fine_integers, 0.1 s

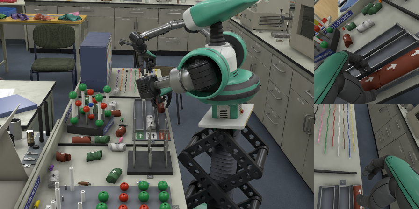R 479 -254 982, -6 0 -100, -12 -99 1, 42, tips 15 19 125, 24 76 125, 6 75 126, -10 40 66, -22 39 60. L 353 -174 839, 8 -5 -100, -90 -43 -5, 42, tips 15 -19 125, 24 -75 126, 6 -77 125, -10 -42 58, -22 -41 53. Base. Camera -302 1600 1562, 33 -87 -36, -93 -37 3
47948,-25387,98234,31328,-1860,-972,4187,1500,1860,12458,2355,7552,12530,603,7543,12566,-997,4000,6598,-2152,3874,5965,35339,-17372,83875,26502,-16810,1424,4173,1516,-1914,12450,2385,-7503,12556,620,-7672,12518,-969,-4207,5820,-2217,-4116,5293,0,0,0

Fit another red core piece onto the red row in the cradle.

47934,-25385,98250,31327,-1861,-967,4209,1510,1906,12457,2353,7496,12529,600,7495,12564,-1002,3996,6590,-2107,3923,5930,35238,-17126,86439,26510,-16816,1430,4613,1522,-1615,12451,2384,-7668,12555,620,-7793,12528,-969,-4007,6320,-2217,-4016,5593,3,3,1
